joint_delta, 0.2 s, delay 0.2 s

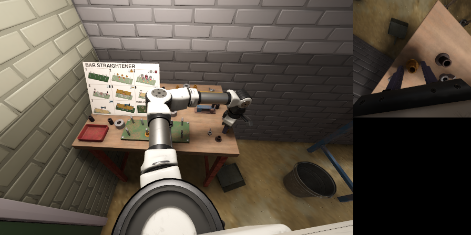R joints -7 88 99 96 93 81 51, 642 -348 22, 0 0 -100, -64 77 0, 46. Torso joints 640. Base. Camera 247 -10 628, 64 -9 -76, -13 -99 0

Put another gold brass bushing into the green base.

R499499501501502498500460
